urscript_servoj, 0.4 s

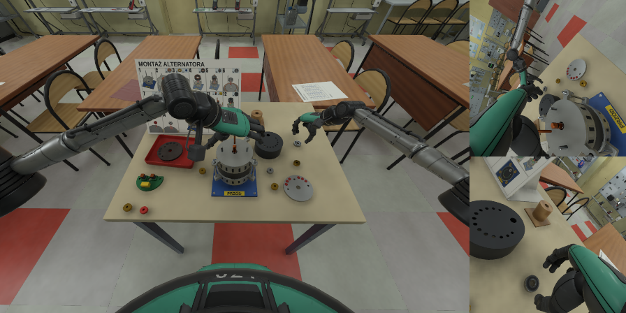R joints 55 46 -58 69 75 -46 -17, 614 -281 865, 1 0 -100, 87 49 1, 47, tips 15 16 124, 24 78 126, 6 78 125, -10 40 66, -21 39 59. L joints 63 41 -65 119 63 -64 -15, 434 0 1008, 30 4 -95, -16 99 -1, 96, tips 15 29 113, 21 -122 113, 4 -123 115, -12 -123 110, -28 -117 92. Torso joints 314. Base. Head 0 48. Camera 104 0 1365, 63 0 -78, 0 -100 0
servoj([0.9612, 0.8025, -1.0159, 1.1994, 1.3147, -0.8100, -0.2958]) # right
rq_move(131) # right
set_thumb([0.015, 0.016, 0.124]) # right
set_index([0.024, 0.078, 0.126]) # right
set_middle([0.006, 0.078, 0.125]) # right
set_ring([-0.010, 0.040, 0.066]) # right
set_little([-0.021, 0.039, 0.059]) # right
servoj([1.1065, 0.7085, -1.1369, 2.0691, 1.1080, -1.1193, -0.2616]) # left
rq_move(0) # left
set_thumb([0.015, 0.029, 0.113]) # left
set_index([0.021, -0.122, 0.113]) # left
set_middle([0.004, -0.123, 0.115]) # left
set_ring([-0.012, -0.123, 0.110]) # left
set_little([-0.028, -0.117, 0.092]) # left
set_torso([0.314])
set_base([0.000, 0.000, 0.0000])
set_head([-0.0016, 0.8367])

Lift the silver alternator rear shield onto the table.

servoj([0.9243, 0.7983, -1.0252, 1.2159, 1.2875, -0.7714, -0.2708]) # right
set_index([0.024, 0.079, 0.126]) # right
set_ring([-0.011, 0.040, 0.066]) # right
servoj([1.0675, 0.7114, -1.1600, 2.0564, 1.0675, -1.0800, -0.2727]) # left
set_index([0.021, -0.122, 0.114]) # left
set_middle([0.004, -0.122, 0.115]) # left
set_ring([-0.012, -0.124, 0.110]) # left
set_little([-0.029, -0.119, 0.090]) # left
set_base([0.000, 0.000, 0.0001])
